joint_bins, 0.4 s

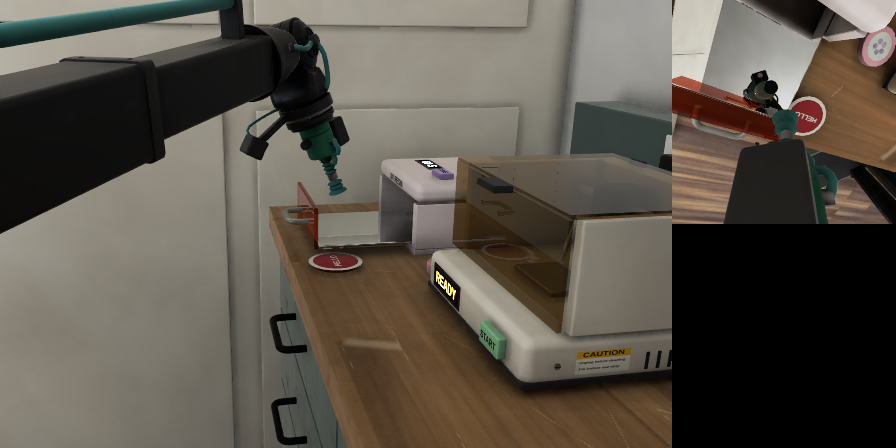R joints 76 96 233 211 -18 -85 19, 228 -940 82, -25 -25 -93, -97 12 23, 40. Torso joints 530. Camera -254 -213 296, 53 -80 -28, -83 -56 1

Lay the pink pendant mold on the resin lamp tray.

156 129 134 134 169 105 100 255 128
